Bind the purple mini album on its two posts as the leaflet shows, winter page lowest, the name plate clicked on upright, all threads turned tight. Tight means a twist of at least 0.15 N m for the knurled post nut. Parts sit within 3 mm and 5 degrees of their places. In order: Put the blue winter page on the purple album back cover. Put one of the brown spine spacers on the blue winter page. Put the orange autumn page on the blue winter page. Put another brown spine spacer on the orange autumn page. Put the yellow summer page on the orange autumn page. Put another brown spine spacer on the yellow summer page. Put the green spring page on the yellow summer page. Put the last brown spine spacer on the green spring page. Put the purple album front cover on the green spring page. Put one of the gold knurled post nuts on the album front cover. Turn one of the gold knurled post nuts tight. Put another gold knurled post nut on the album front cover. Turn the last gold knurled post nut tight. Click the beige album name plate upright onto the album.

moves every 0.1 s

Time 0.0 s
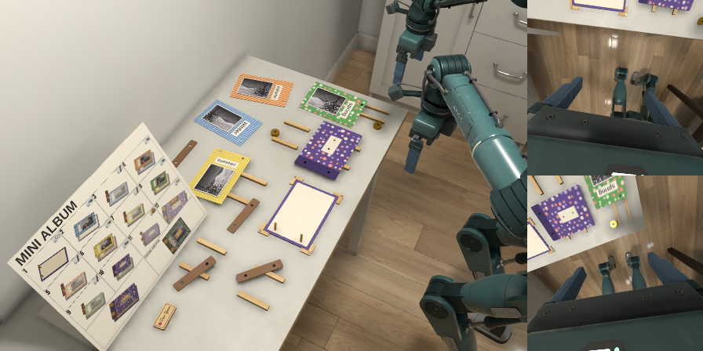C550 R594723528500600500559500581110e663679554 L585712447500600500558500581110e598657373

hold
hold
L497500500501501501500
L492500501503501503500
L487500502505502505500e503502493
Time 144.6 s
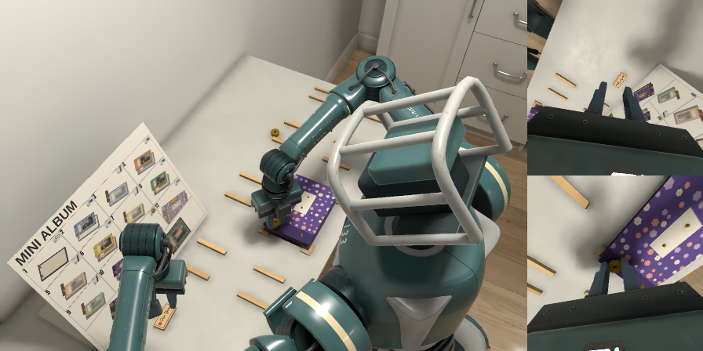C550 R508775446500600500594500535022e564699491 L452740375500600500400500504030e454700301

R500500500500554500500
R500500500500555500500
R500500500499554500500e499498499
R500500501499554500500
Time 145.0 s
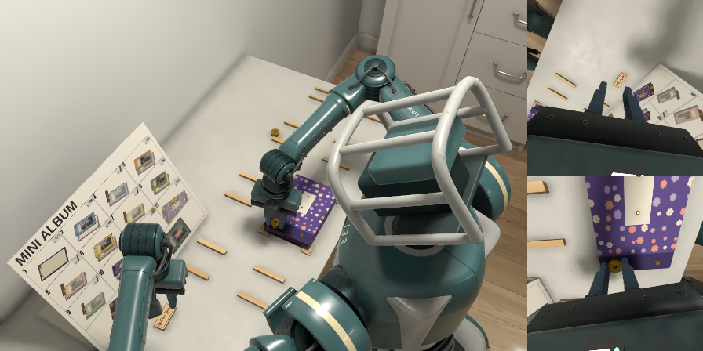C550 R508775446500600500590500457022e564698491 L452740375500600500400500504030e454700301

R500500501500554500500
R500500501500554500500
R500500500500554500500e498496498
R500500500500554499500
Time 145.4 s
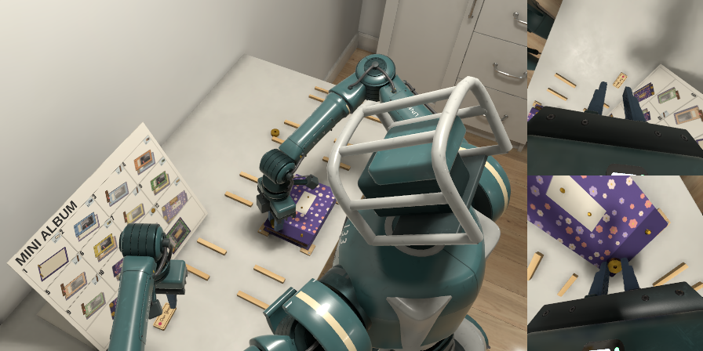C550 R508775446500600500534500406022e564698491 L452740375500600500400500504030e454700301

R500500500500554500500
R501500500500555500500
R501500500500555500500
R501500500499555500500e501496500
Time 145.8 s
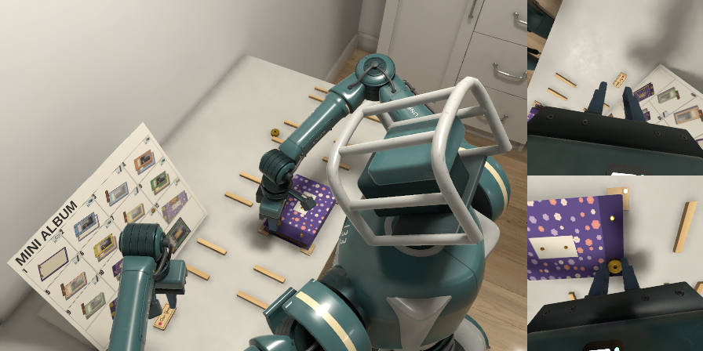C550 R508775446500600500458500409023e564697490 L452740375500600500400500504030e454700301

R501500500499555500500
R500500501500556499500
R500500501500556499500
R500500501500552500500e500494499
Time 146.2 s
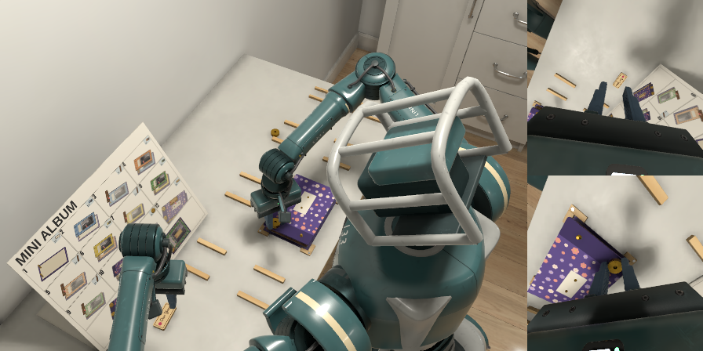C550 R508775446500600500406500466023e564696490 L452740375500600500400500504030e454700301

R501500501500532500500
R501500501500513499500
hold
hold
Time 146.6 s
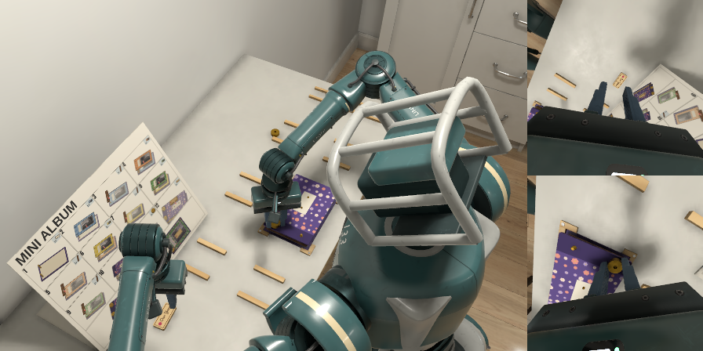C550 R508775446500600499401500485024e563695490 L452740375500600500400500504030e454700301

R501500500501501500510
hold
hold
hold
hold
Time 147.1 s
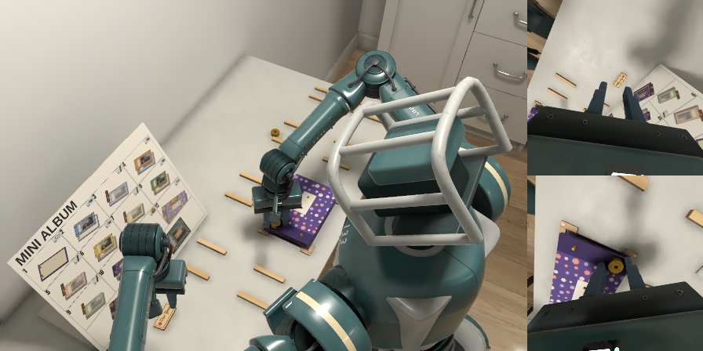C550 R509775446500600500401500486034e563694490 L452740375500600500400500504030e454700301

R500498500
R500494503500497500507
R500489506500493500500
R500487514500485500500
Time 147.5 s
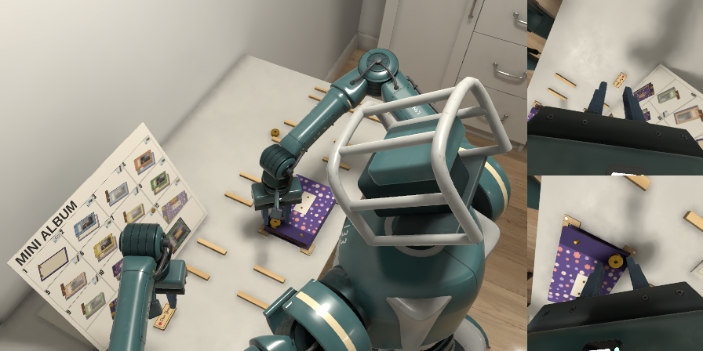C550 R509773447500600500402500481041e565693490 L452740375500600500400500504030e454700301

R500488523500474500500
R500491530500466500500
R501493533500462500500
R501495535500460500500
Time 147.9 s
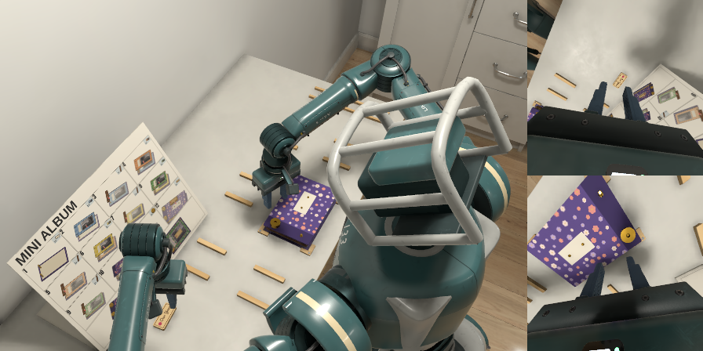C550 R509768460500600500424500435041e572693494 L452740375500600500400500504030e454700301

R501496535500459500500
R501496535501458500500
R501496535501458500500
R501497535501459500500
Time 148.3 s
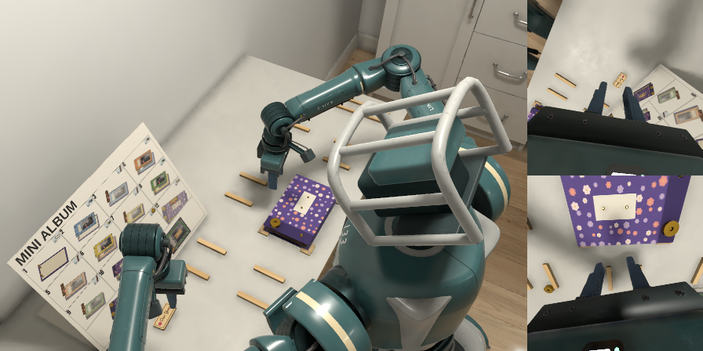C550 R509766475500600500475500403041e578695496 L452740375500600500400500504030e454700301

R501498535500460500500
R501499535500459500500
R501499535500458500500e506502502
R501500535501459500500
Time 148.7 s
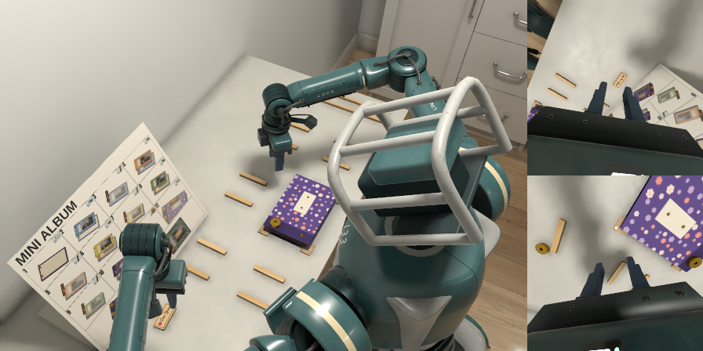C550 R509766490500600500534500406041e582698498 L452740375500600500400500504030e454700301

R500501535501459500500
R501502535501459500500
R501503535501459500500
R501503535500459500500
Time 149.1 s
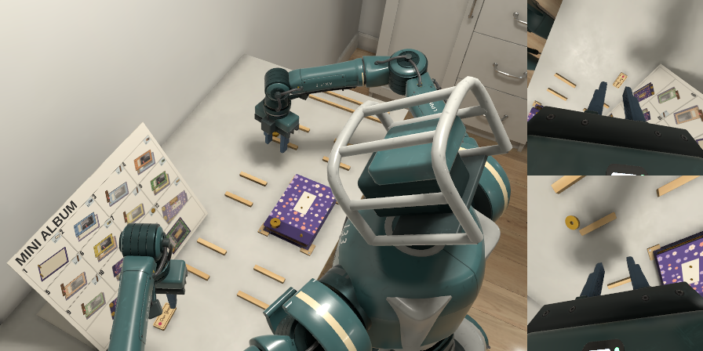C550 R509767505500600500581500441041e583700498 L452740375500600500400500504030e454700301

R500504535500459499500
R500504535501459499500
R501505535501458500500
R501505534500459500500
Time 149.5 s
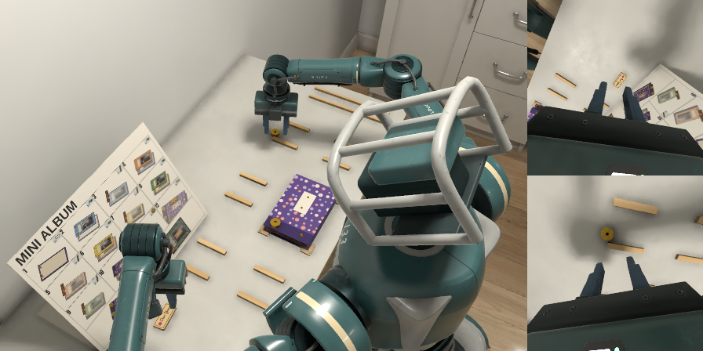C550 R510768520500600500600500497041e581703498 L452740375500600500400500504030e454700301

R501505533500461500500
R500505527501467500500
R500503519501477500500
R500502511500487500500
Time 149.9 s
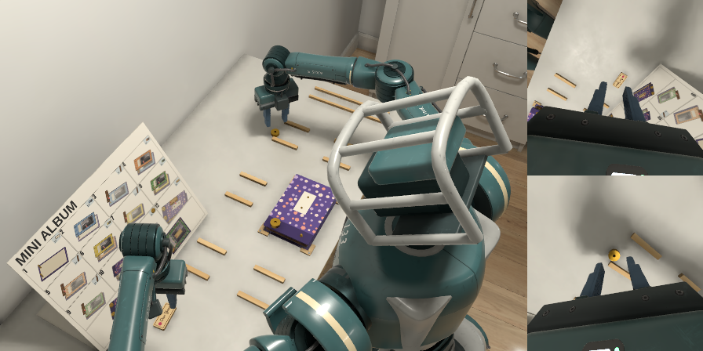C550 R510770529500600500593500536041e577706497 L452740375500600500400500504030e454700301

R500500505500494500500
hold
hold
hold
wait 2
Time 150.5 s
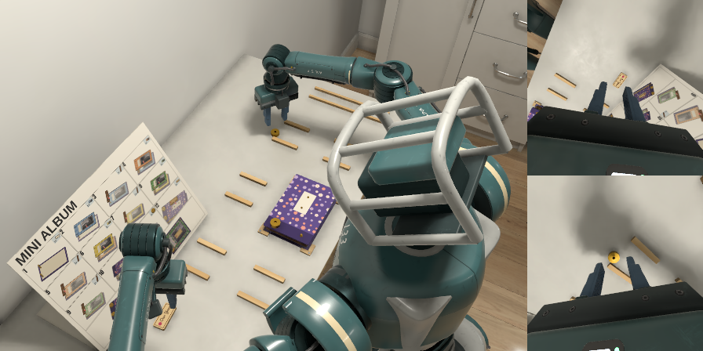C550 R510770530500600500591500541041e576707497 L452740375500600500400500504030e454700301

hold
R500505499
R500511498
R499518497
R499521497500501500500
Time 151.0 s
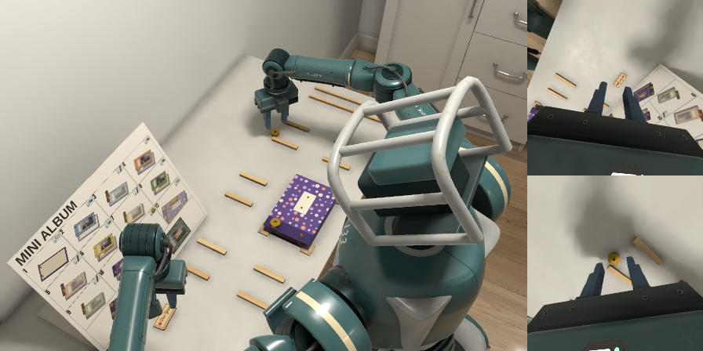C550 R509774530500600500591500541041e576709497 L452740375500600500400500504030e454700301

R499520497
R500515499
R500510499
R500506500
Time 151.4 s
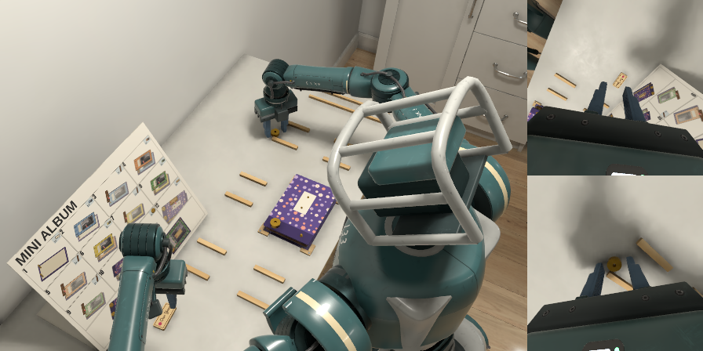C550 R509781529500600500592500540041e575712496 L452740375500600500400500504030e454700301

R499503500
hold
hold
R501500500500500500460
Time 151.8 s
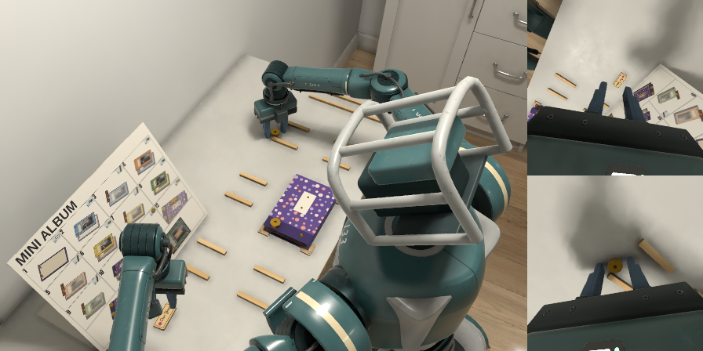C550 R509782529500600500592500540041e575712496 L452740375500600500400500504030e454700301

hold
hold
hold
hold
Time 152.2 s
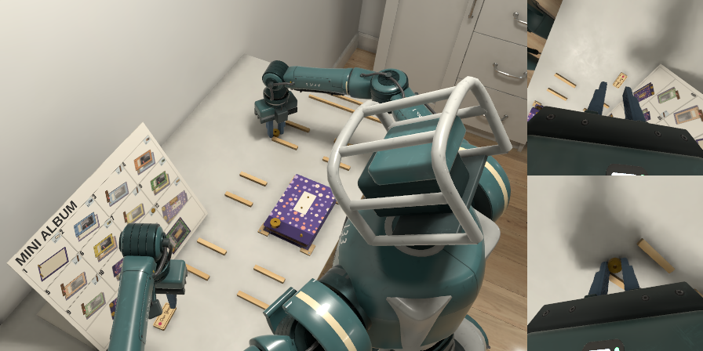C550 R509782529500600500592500540022e575712496 L452740375500600500400500504030e454700301

hold
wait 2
R499493500
R500486499500499500500
R500478494500496500500
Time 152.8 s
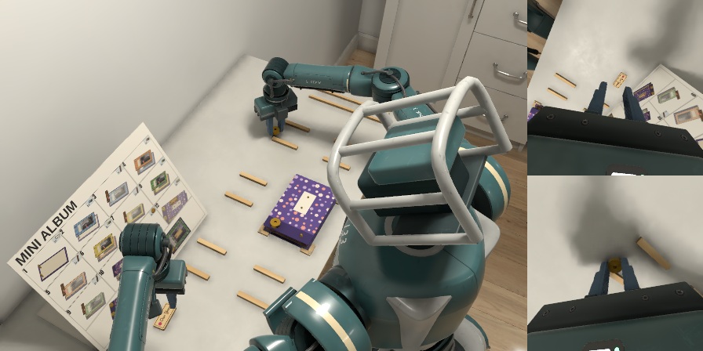C550 R509778529500600500591500541022e576711496 L452740375500600500400500504030e454700301

R501473486500492500500e511481504 Le500500501
R503476471500484500500
R504483458499477500500
R505489451499473499500
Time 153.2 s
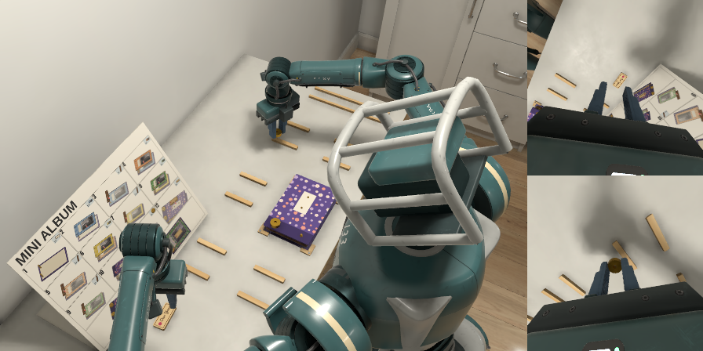C550 R511769515499600500577500563022e582704498 L452740375500600500400500504030e454700301

R505490448499471499500
R505492446499470500500
R505494446499470500500
R505496446499470500500
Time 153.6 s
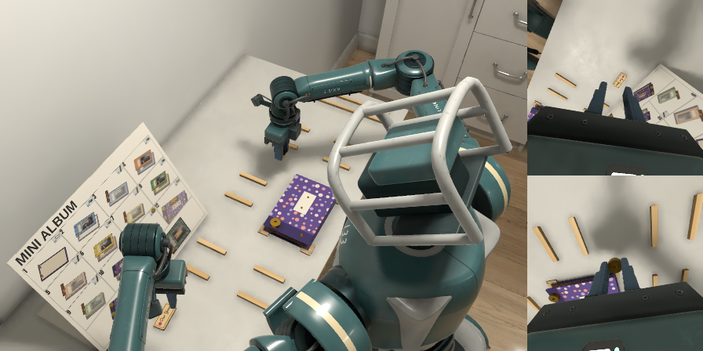C550 R513766493500600500543500590022e587701499 L452740375500600500400500504030e454700301

R505497446500470500500
R505498445500469500500e492495498
R505500446499470500500e488495497
R505502446499470499500
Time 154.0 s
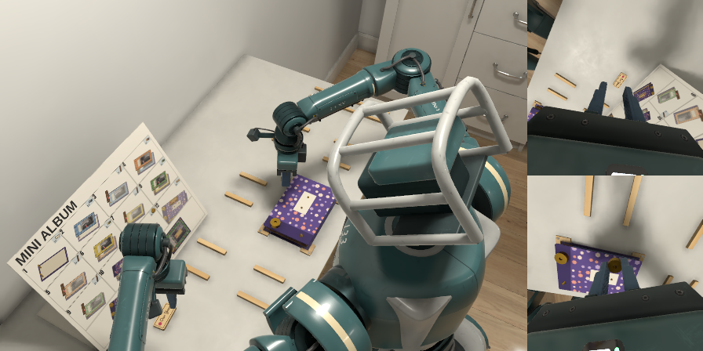C550 R516766470499600500500500600022e585700499 L452740375500600500400500504030e454700301

R505504446499469499500
R505505446499469500500
R505506447499471500500
R505506447500471500500
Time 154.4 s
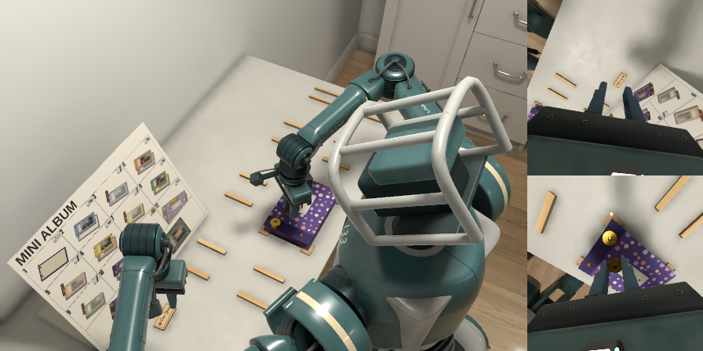C550 R518768450500600500462500592022e575701496 L452740375500600500400500504030e454700301

R505506451500473500500
R504506463499479500500
R503504475499486500500
R501502488
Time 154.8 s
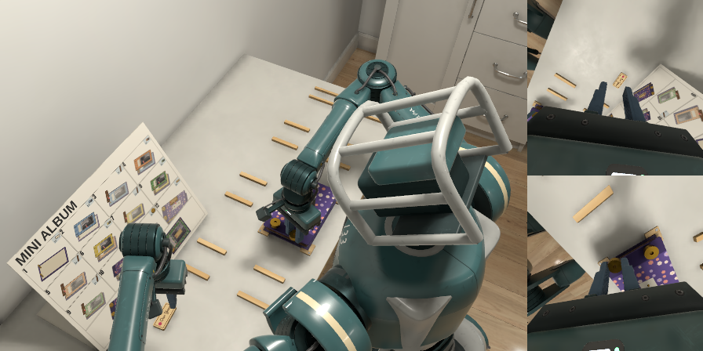C550 R520770433500600500434500575022e565702492 L452740375500600500400500504030e454700301

R500500496500498500500
R500500500
hold
hold
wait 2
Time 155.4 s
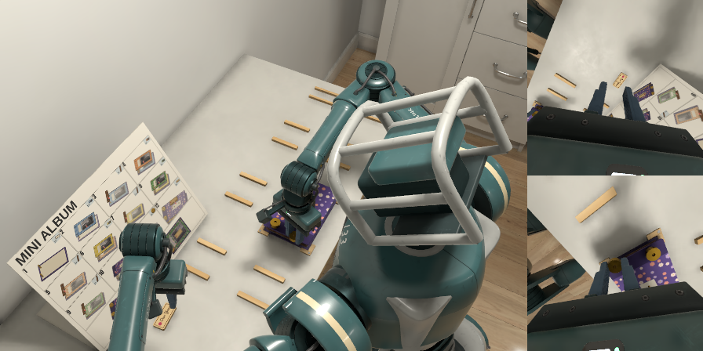C550 R520770433500600500433500574022e564702491 L452740375500600500400500504030e454700301

R504502504
R508504508
R511506511
R511507511
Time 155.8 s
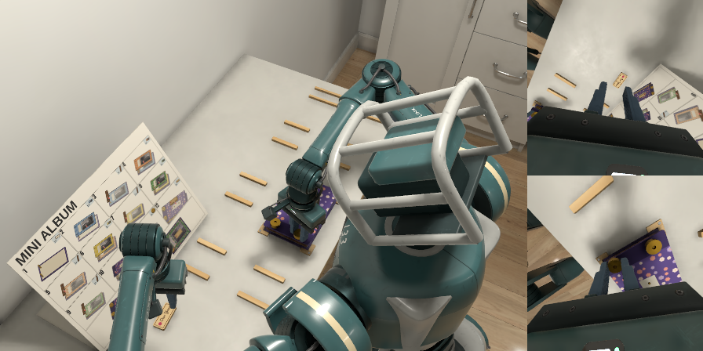C550 R522772436500600500433500575022e568703493 L452740375500600500400500504030e454700301

R507507507
R503506502
R500504500e499498500
R500503500
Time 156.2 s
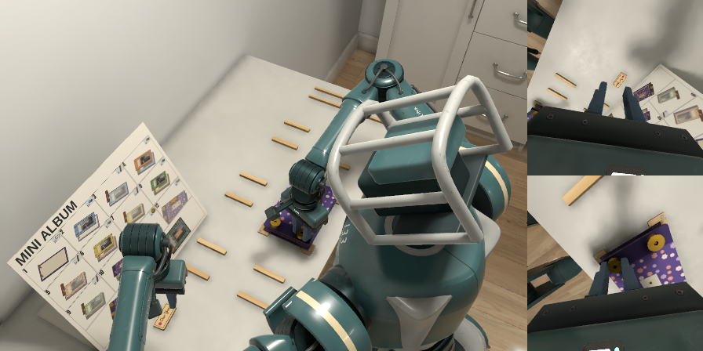C550 R524774437500600500433500575022e570704494 L452740375500600500400500504030e454700301

hold
R500501500500504500500
R500501500500523500500
R500501500500544500500
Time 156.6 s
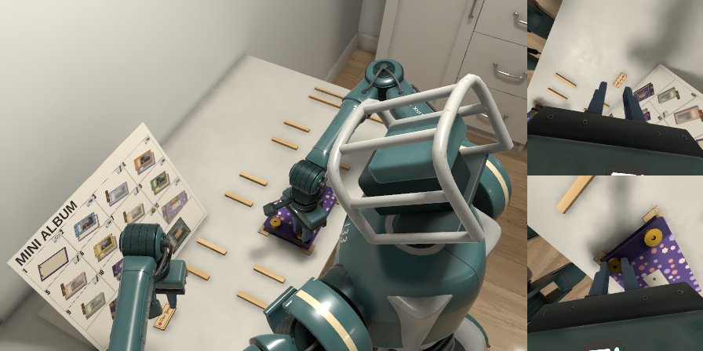C550 R524774437500600500451500587022e570704494 L452740375500600500400500504030e454699301

R500501500500555500500
R500501500500558500500e501502501
R500501500499557500500
R500501500500557500500
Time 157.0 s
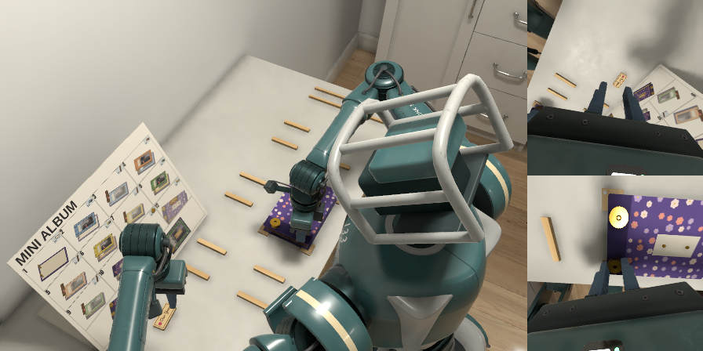C550 R524774437500600500521500598022e571705494 L452740375500600500400500504030e454699301

R500501500500557499500
R500501500499557500500e501504501
R500501500500557500500
R500501500500558500500
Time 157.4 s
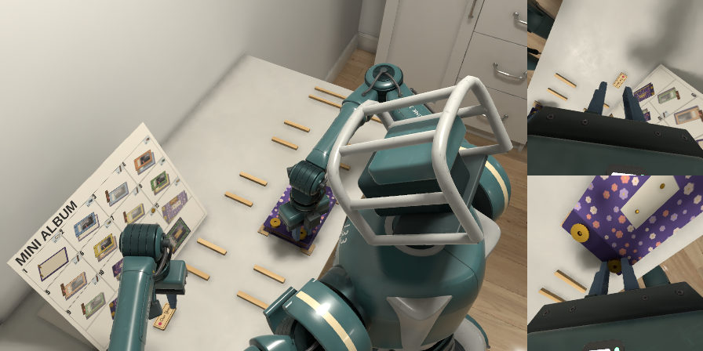C550 R524774437500600501591500541022e571707494 L452740375500600500400500504030e454700301

R500501500499558500500
R500501500499558499500e500502500
R500501500500557499500
R500501500500557500500
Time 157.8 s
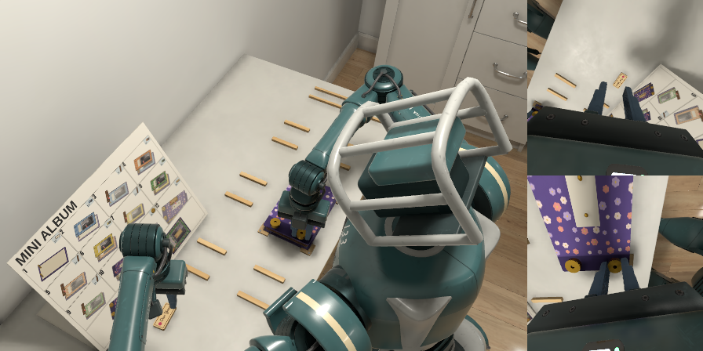C550 R524774437500600500591500460022e571708494 L452740375500600500400500504030e454700301

R500501500500557500500
R500501500500557499500
R500501500500557499500
R500501500500557500500
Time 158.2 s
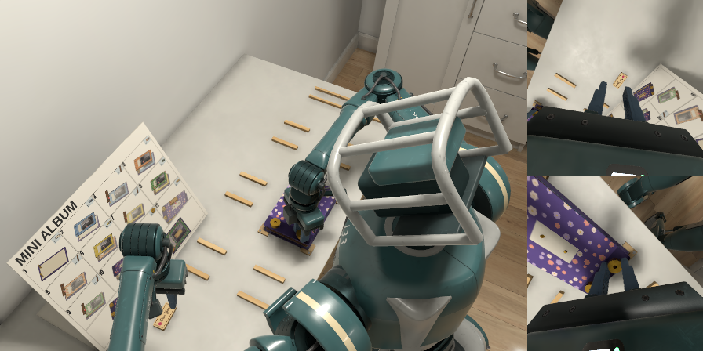C550 R524774437500600501532500405022e571711495 L452740375500600500400500504030e454700301

R500501500499557500500e502505500
R500501500499557499500
R500501500500557499500
R500501500500557500500e501506500
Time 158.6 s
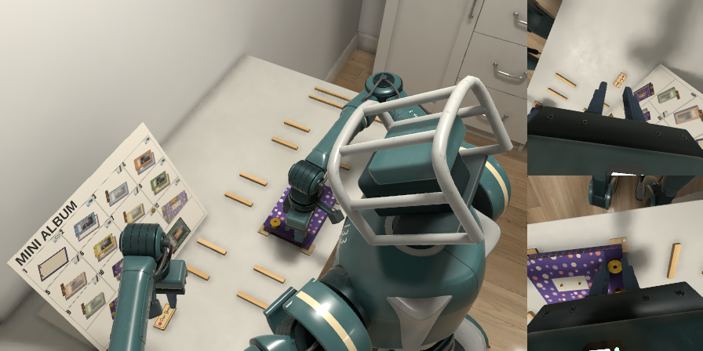C550 R524775437500600500451500413022e571713495 L452740375500600500400500504030e454700301

R500501500500557500500
R500501500499557500500
R500501500499558500500e502505500
R500501500500557499500
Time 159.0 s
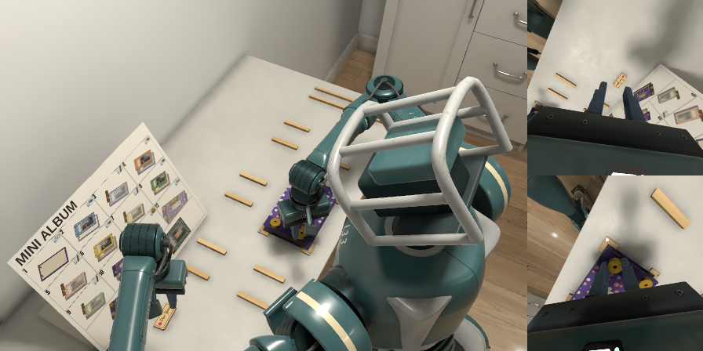C550 R524775438500600500403500477022e572716495 L452740375500600500400500504030e454700301

R500501500500557499500
R500501500499553500500
R500501500499534500500
R500501500500513500500
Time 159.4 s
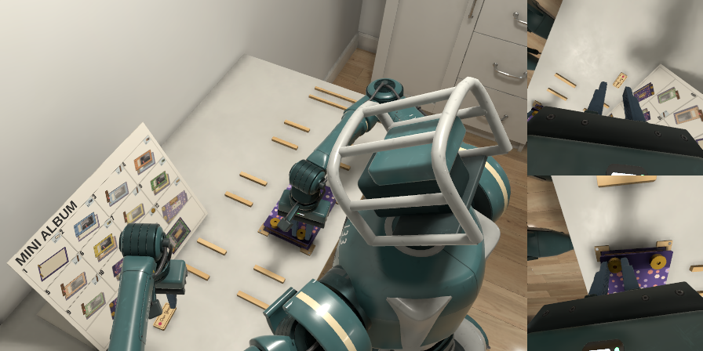C550 R524775438500600500406500535022e573718495 L452740375500600500400500504030e454700301

hold
hold
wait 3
R500501500500500500510
R500501500500500500509
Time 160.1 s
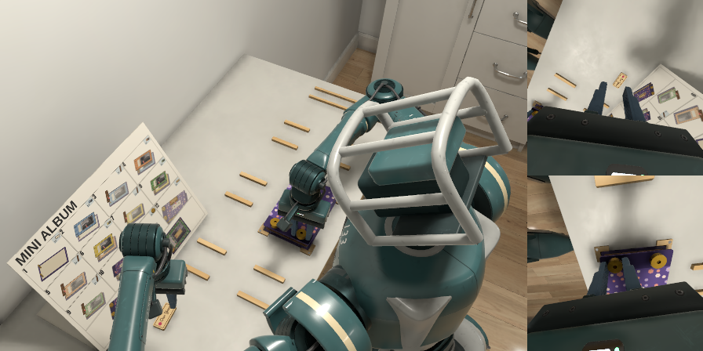C550 R524775438500600500407500538026e573718495 L452740375500600500400500504030e454700301

R500501500
hold
R500500500500487500500
R500500500500465500500
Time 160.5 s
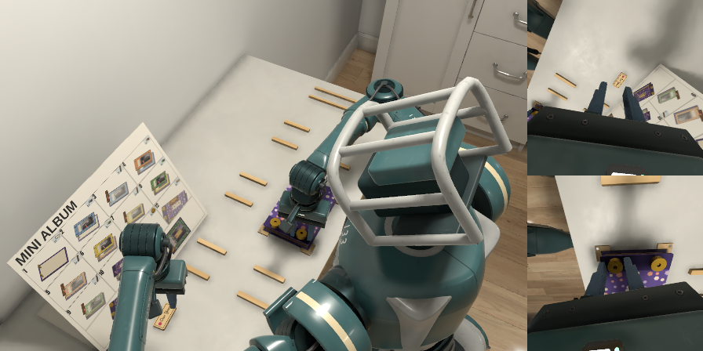C550 R524775438500600500403500525031e573718495 L452740375500600500400500504030e454700301

R500500500500449500500e499491501
R500500500500443500500
R500500500500441500500
R500500500500442500500
